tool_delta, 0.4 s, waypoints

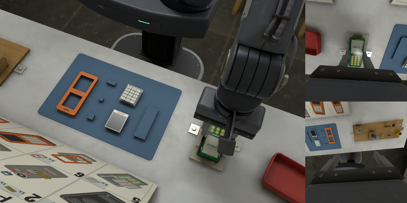R -311 311 474, 0 100 0, -92 0 40, 110. L 149 552 243, 0 100 0, -92 0 39, 39. Camera 1386, 3 87 50, 100 -3 0

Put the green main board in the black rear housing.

R500500500500500500500 L494501501496500500495
